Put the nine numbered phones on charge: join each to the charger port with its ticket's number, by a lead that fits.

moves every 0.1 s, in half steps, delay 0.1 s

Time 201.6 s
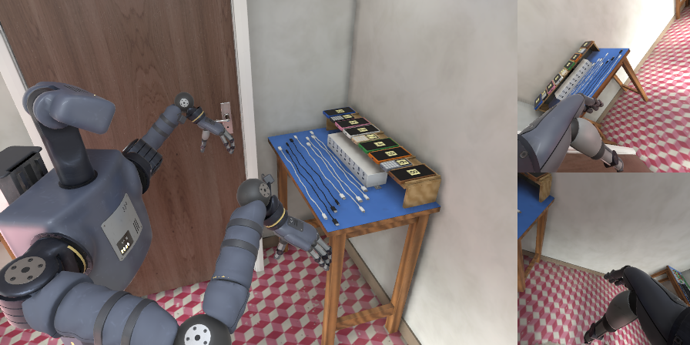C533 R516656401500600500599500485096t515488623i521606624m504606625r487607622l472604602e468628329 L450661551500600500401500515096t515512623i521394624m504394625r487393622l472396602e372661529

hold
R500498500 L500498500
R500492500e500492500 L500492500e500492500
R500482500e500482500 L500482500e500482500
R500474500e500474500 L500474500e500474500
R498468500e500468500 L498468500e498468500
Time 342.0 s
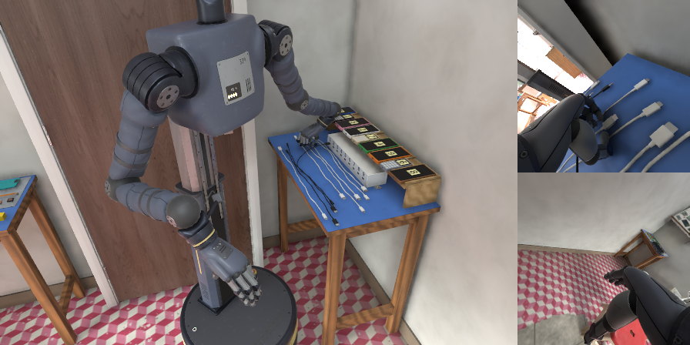C533 R476661387500600500587500451096t515488623i521606624m504606625r487607622l472604602e398629449 L549704625493600499599507515011t514472606i518436607m506456574r490460566l479461560e532621576

Lt505502503
Lt506502503
Lt506502502
Lt504501501i500501500
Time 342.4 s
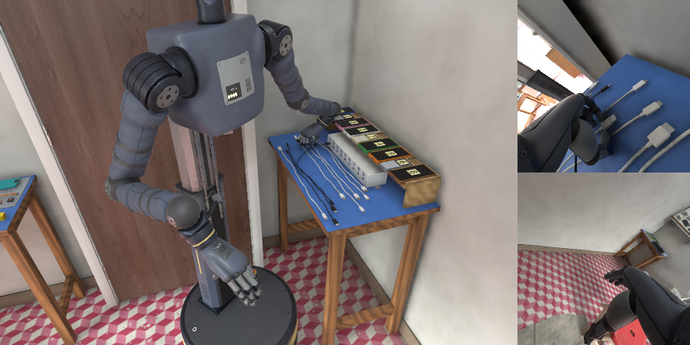C533 R476661387500600500587500451096t515488623i521606624m504606625r487607622l472604602e398629449 L549704626494600499599506515010t516471606i518436607m506456574r490460566l479461560e532621576

Lt502496500i501505500
Lt501495500
Li500505500
L494506499t500502501i500505500
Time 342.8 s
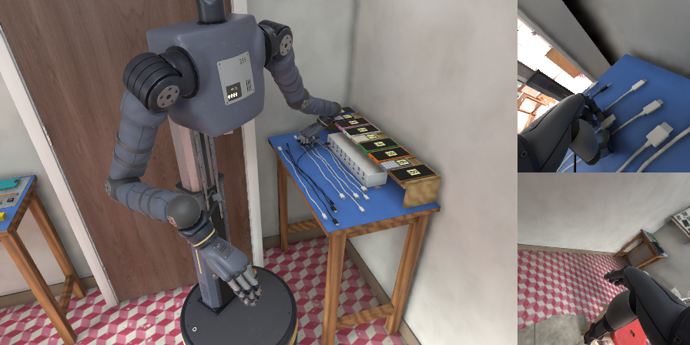C533 R476661387500600500587500451096t515488623i521606624m504606625r487607622l472604602e398629449 L550704626494600500599506515006t517469605i518440608m506456574r490460566l479461560e532621576

Lt501502501i500501500
Lt501498500i501503499m500500499r500500499l500500499
Lt501493499i501505497m500500497r500500497l501500497
Lt501492498i501507496
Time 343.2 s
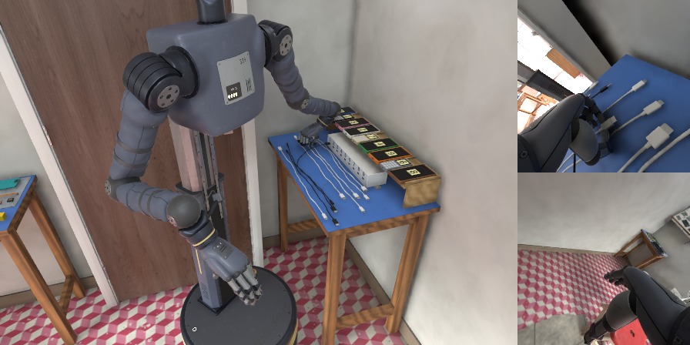C533 R476661387500600500587500451096t515488623i521606624m504606625r487607622l472604602e398629449 L549704626493600500599507515005t517469605i519442608m506456574r490460566l478461560e532621576

Lt501492497i501508496m500500497r500500497l501499497
Lm500500497r500500497l501500497
Lm500500497r500500497l500500498
Lm500500497r500500497l500500498
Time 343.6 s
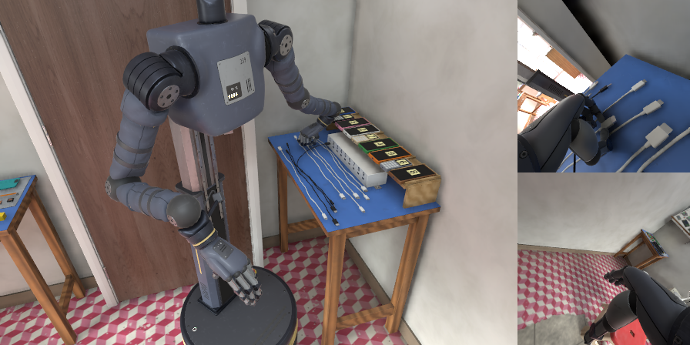C533 R476661387500600500587500451096t515488623i521606624m504606625r487607622l472604602e398629449 L549704626493600500599507515003t517467606i518441608m506456570r490460562l479460556e532621576

Lt501492497i502510495m500500497r500500497l500500498
L497496497t502487494i503514492m500500497l500499498
L497482497t502484492i503517490m500500497r500499498
L498470498500512500500t502483491i504517490l500499499
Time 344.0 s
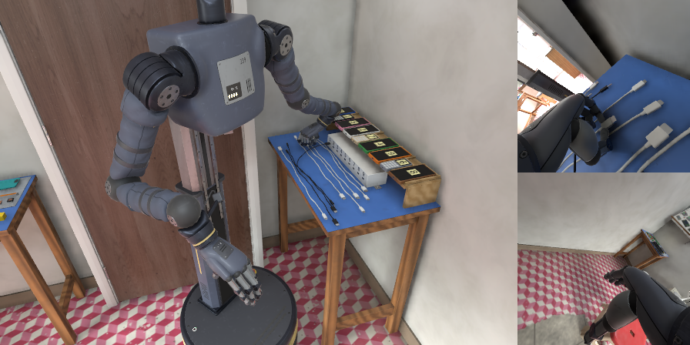C533 R477661387500600500587500451096t515488623i521606624m504606625r487607622l472604602e398629449 L549703626493600499599507515003t517467607i518442608m506456565r490460558l479460553e531622576

L503464497502528500500t502483490m500499498l500499499
L502464492504536501500r499499499l500499499
L504462491504538501500
L504464491504538501500
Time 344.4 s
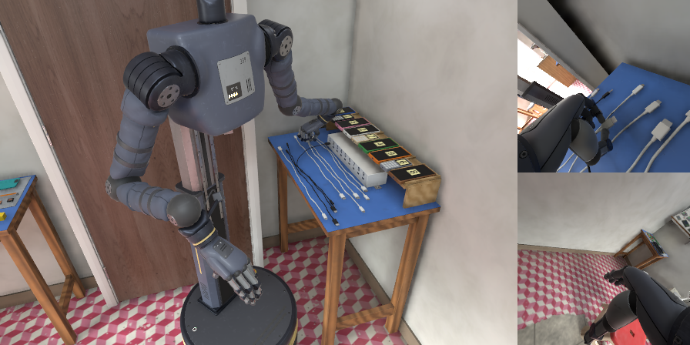C533 R476661387500600500587500451096t515488623i521606624m504606625r487607622l472604602e398629449 L550695625493600502600507496004t517467607i518442609m506455563r490459557l478459552e520627572

L506468489504538501500r500499499
L509472486504538501500
L512474482504538501500
L515480479502538500500e461502502
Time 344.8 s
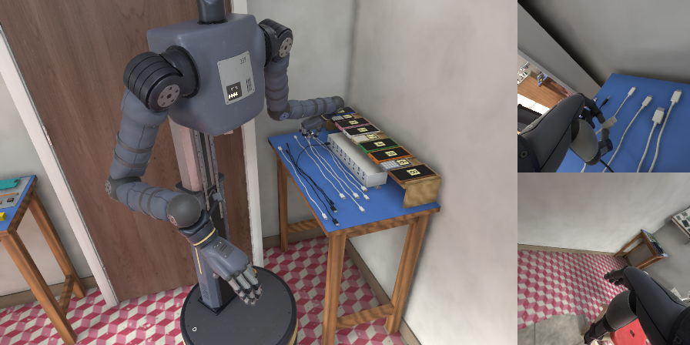C533 R477661387500600500587500451096t515488623i521606624m504606625r487607622l472604602e398629449 L551689623494600507594508468004t517467607i518442609m506455563r490458556l478458551e510629570

L518486475502538500500e463500502
L520490474504538501500e467500499
L521494472504538499500e470500497
L521498472504538499500e471498500
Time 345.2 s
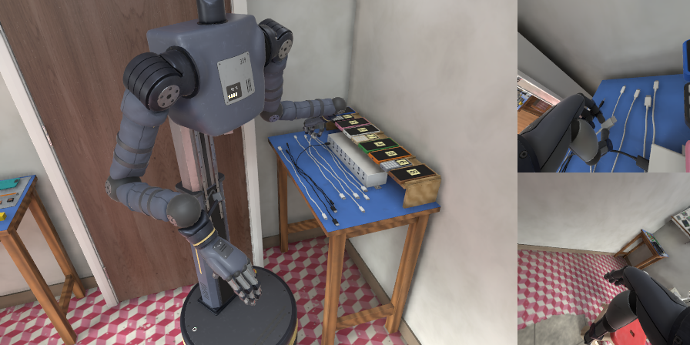C533 R476661387500600500587500451096t515488623i521606624m504606625r487607622l472604602e398630449 L555686618495599511584510446004t517467607i518442609m506455563r490458556l478458551e504630570

L519502471504538501500
L521504472504538501500
L521508472502538500500
L518514473502538500500
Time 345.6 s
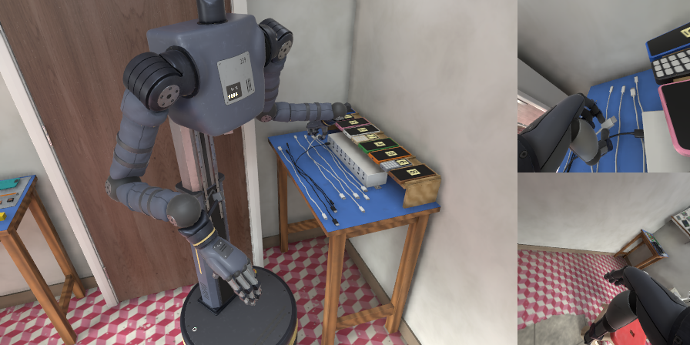C533 R476661387500600500587500451096t515488623i521606624m504606625r487607622l472604602e398629449 L560686611499599515563512423004t517467607i518442609m506455563r490458556l478459551e497629570

L517518477504538499500
L514524483504538499500
L509528486504538499500e479488514
L508534490502532500500
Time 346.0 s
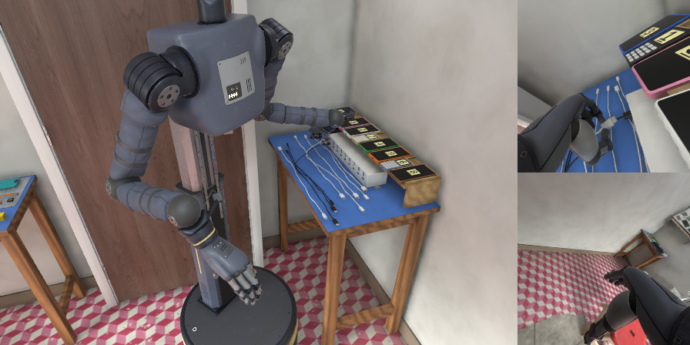C533 R476661387500600500587500451096t515488623i521606624m504606625r487607622l472604602e398629449 L563690607503598517542514410004t517467607i518442609m506455563r490458556l478458551e494628571

L510536494502526500500
L511530496500516500500
L515520499
L514510501
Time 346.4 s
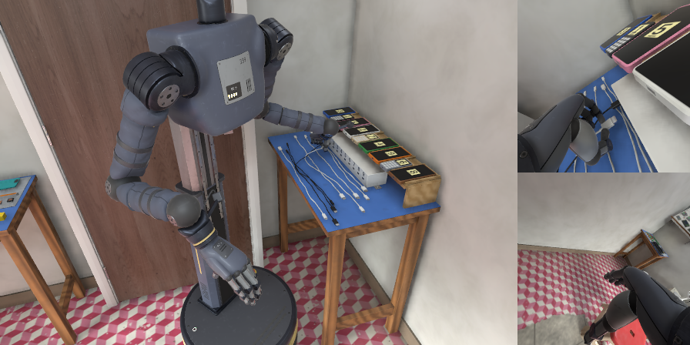C533 R476661387500600500587500451096t515488623i521606624m504606625r487607622l472604602e398629449 L565697606506598518524516404004t517467607i518442609m506455563r490458556l478458551e492627572

L508506502
hold
L500500500
hold
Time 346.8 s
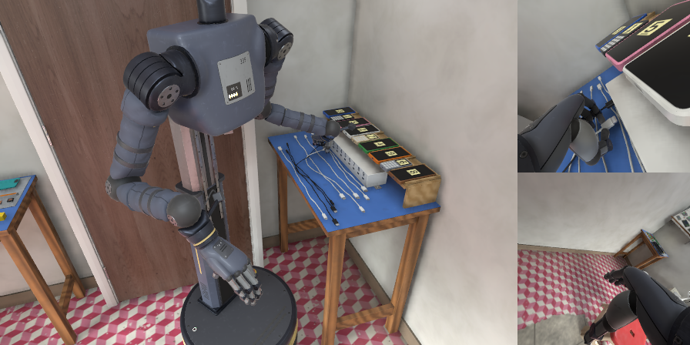C533 R476661387500600500587500451096t515488623i521606624m504606625r487607622l472604602e398629449 L567698606506598517524515404004t517467607i518442609m506455563r490458556l478459551e494627572

hold
L505498503487506501500
L511494506475512503500
L514492509471512504500
L515494505477508503500
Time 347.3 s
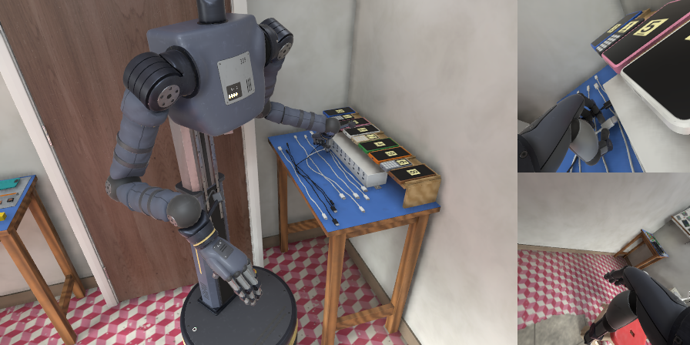C533 R477661387500600500587500451096t515488623i521606624m504606625r487607622l472604602e398629449 L568698606506599509520507402004t517467607i518442609m506455563r490458556l478459551e494626574

L513496505487504501500
L510498502
L508498502498498500500
L506500501500494500500
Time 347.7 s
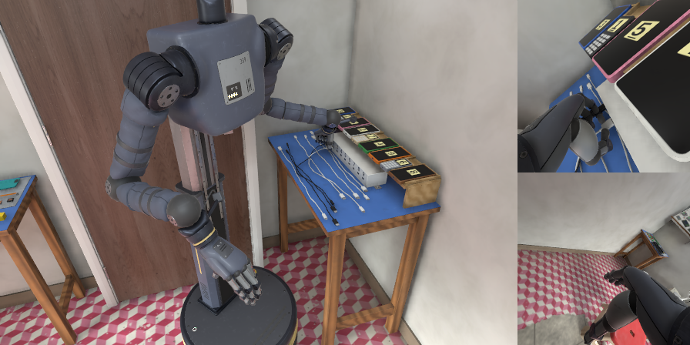C533 R476661387500600500587500451096t515488623i521606624m504606625r487607622l472604602e398629449 L571697607504600497516497401004t517467607i518442609m506455563r490458556l478459551e495624577

L508500502500494500500
L510500502500492500500
L512500503500492500500
L512500503500492498500
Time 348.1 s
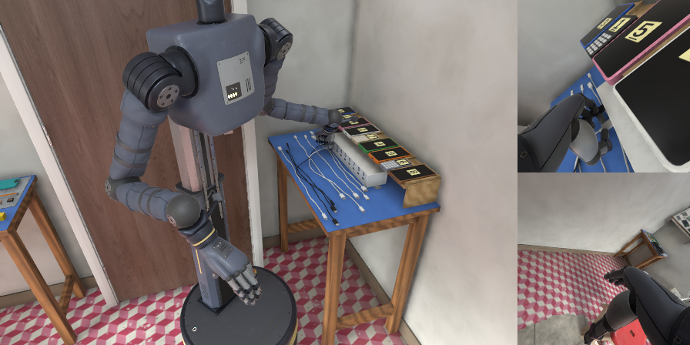C533 R476661387500600500587500451096t515488623i521606624m504606625r487607622l472604602e398629449 L571697607504600497520496402004t517467607i518442609m506455563r490458556l478458551e497625576

hold
hold
L512500503494498499500t504481488i504518487r500499499
L512500503488498497500t504480487i504519486e506496510
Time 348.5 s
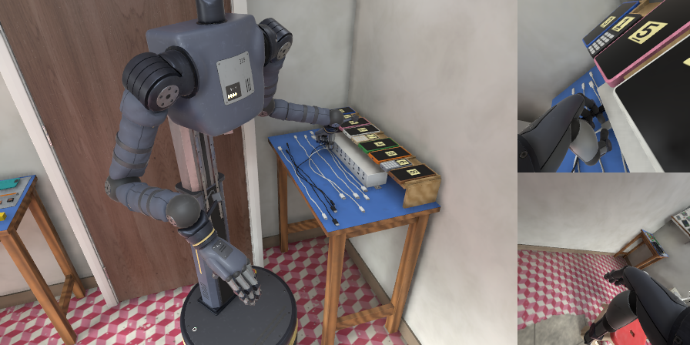C533 R476661387500600500587500451096t515488623i521606624m504606625r487607622l472604602e398629449 L571697607505600497524496403004t516467607i518442609m506455563r490458556l478458551e498626575

L512500503487498495500e504494511
L512502503489498495500i504520486
L508502502502498500500
L506502499517500506500t504479487
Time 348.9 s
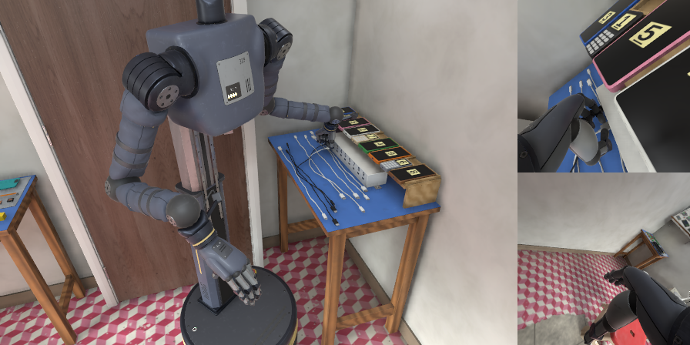C533 R476661387500600500587500451096t515488623i521606624m504606625r487607622l472604602e398629449 L572697607507599490526488404004t517467607i519442609m506455563r490457556l478458551e498625577

L508502500525500508500
L509502498523498505500
L504502499510496502500t502485491i502513491
L502498500495496497500t500502503i499500503m500501511r500503510l501502508
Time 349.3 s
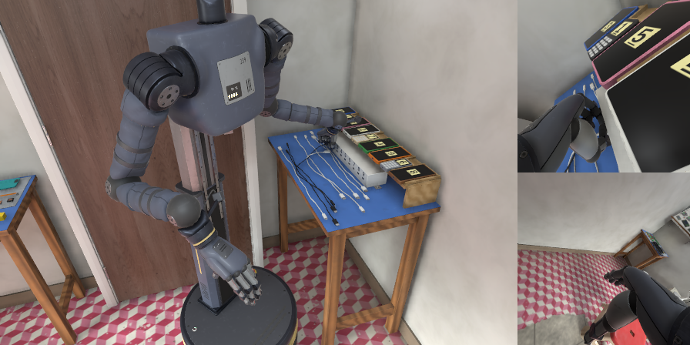C533 R477661387500600500587500451096t515488623i521606624m504606625r487607622l472604602e398629449 L573697607503600504527503404000t518460604i520450605m506455563r490457556l478458551e501626575

L500498502491498496500t500500503
Lt500498502
Lt500499499i500501499
Lt501492495i501507495m500500499r500499500l500500499
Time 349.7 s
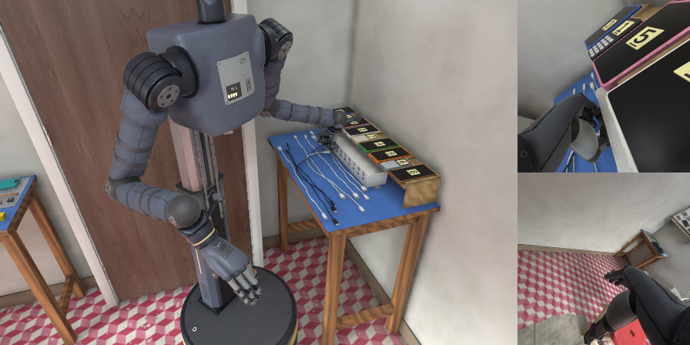C533 R476661387500600500587500451096t515488623i521606624m504606625r487607622l472604602e398629449 L574697608505600501528500404000t517461607i519449608m506457574r490460565l479461559e501626575

L493498494502500502500t501495496i501505496m500500499l500500499
L480492487503502503500t501502499i500496499m499500500l500501500
L469492483505504505500t500508501i498489501m500500501r500500501l500500501
L462494479507506508500t500510502i498488501m500500502
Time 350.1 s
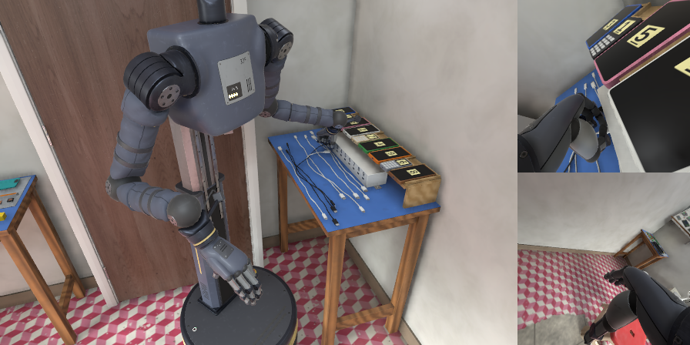C533 R477661387500600500587500451096t515488623i521606624m504606625r487607622l472604602e398629449 L571696606503600502527502404000t518461605i519447606m506457573r490459565l479461559e498626574

L467496481507504508500t500507501m500500501
L477498483505504505500
L486500491
L491502496
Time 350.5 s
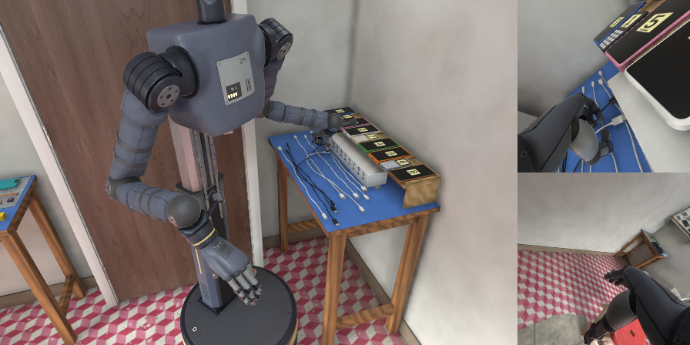C533 R476661387500600500587500451096t515488623i521606624m504606625r487607622l472604602e398629449 L565695602499600507524507403008t518469606i518437607m506457574r490460566l478461559e493626573

hold
hold
hold
L510512510500504500500
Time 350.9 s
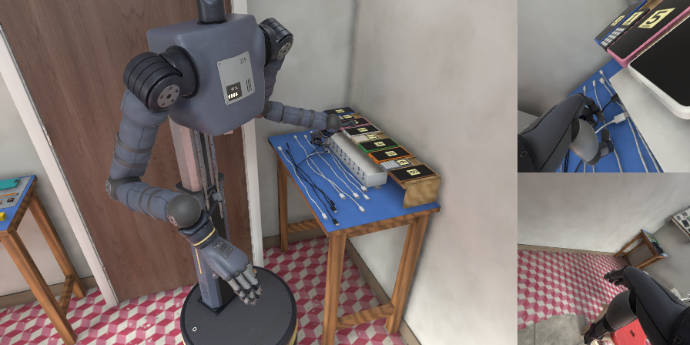C533 R476661387500600500587500451096t515488623i521606624m504606625r487607622l472604602e398629449 L564696602499600507524507403008t518469606i518437607m506457574r490460566l478461559e493626573

L518526522500508500500
L520534523500508502500
L515532518502506502500
L506528510
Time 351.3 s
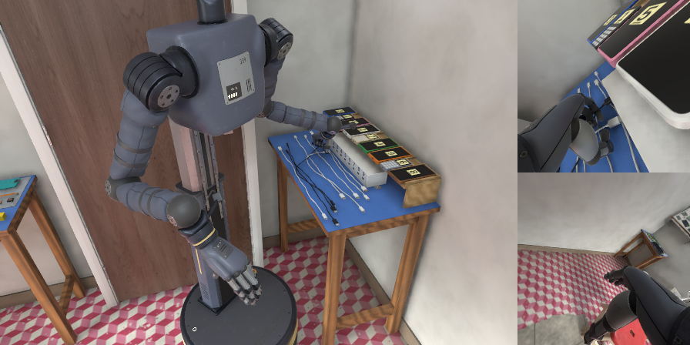C533 R476661387500600500587500451096t515488623i521606624m504606625r487607622l472604602e398629449 L567701606498600507519507402008t518469606i518437607m506457574r490460566l478461559e497626574

L503522503i500499501
hold
L500512502
L500512502496500499500e499496506
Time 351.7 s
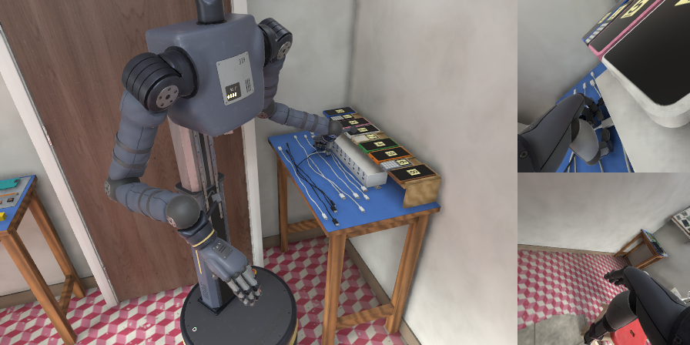C533 R476661387500600500587500451096t515488623i521606624m504606625r487607622l472604602e398629449 L568703606498600509519509402008t518469606i518436608m506457574r490460566l478461559e499627573

hold
hold
L500504500
L500498498496498501500i500501501
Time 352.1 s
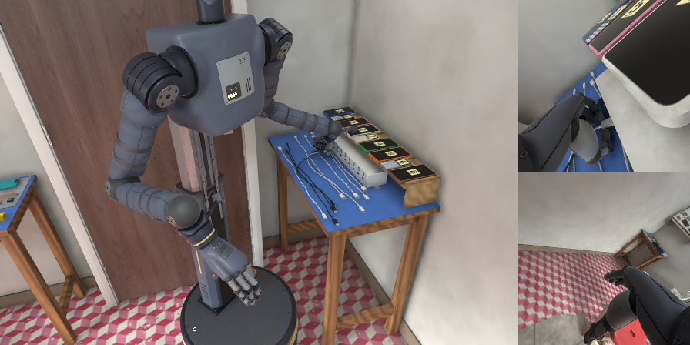C533 R476661387500600500587500451096t515488623i521606624m504606625r487607622l472604602e398629450 L568703606499600509519509402008t518469606i518436608m506457574r490460566l478461559e498626574

L502500492
L503504488
L503508486
L503508488
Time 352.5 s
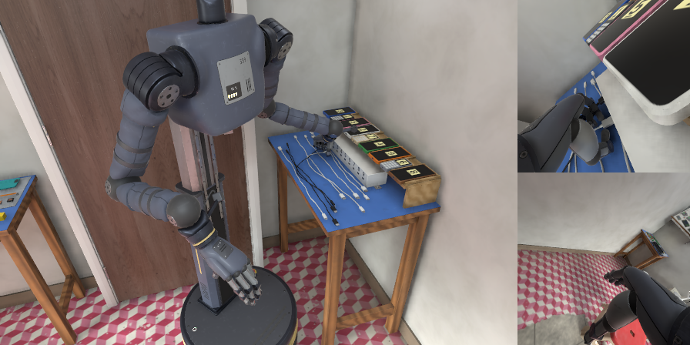C533 R476661387500600500587500451096t515488623i521606624m504606625r487607622l472604602e398629449 L568703605499600508520508402008t518470606i517436609m506457574r490460566l478461559e499627573

L501508494i500501499
L500506502
Li500500499
hold
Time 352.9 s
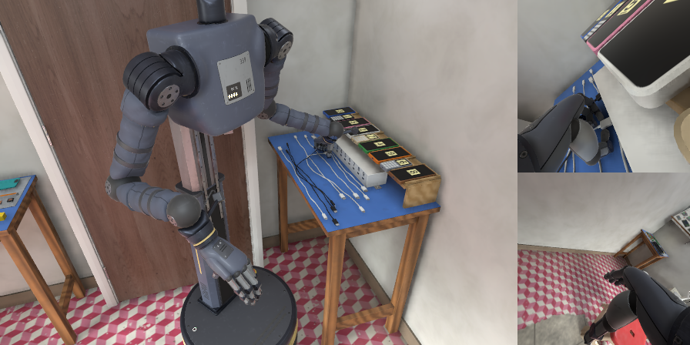C533 R476661387500600500587500451096t515488623i521606624m504606625r487607622l472604602e398629449 L568704604499600507520507402008t517469606i518437608m506457574r490460566l478461559e499627573

hold
Lt500496501i500504500
Li501505500
hold
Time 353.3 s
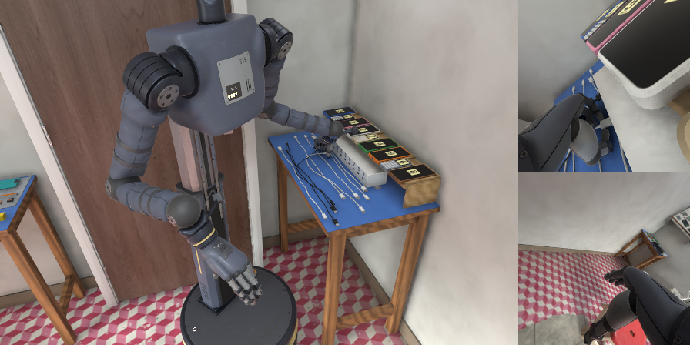C533 R476661387500600500587500451096t515488623i521606624m504606625r487607622l472604602e398629449 L568704604499600507520507402005t517468606i518438608m506457574r490460566l478461559e499627573

Lt500501500i500501499
Lt500498499i500503498m500500499r500500499l501500499
Lt501495497i501506496m500500497r500500497l501500497
Lt501493497i501508496
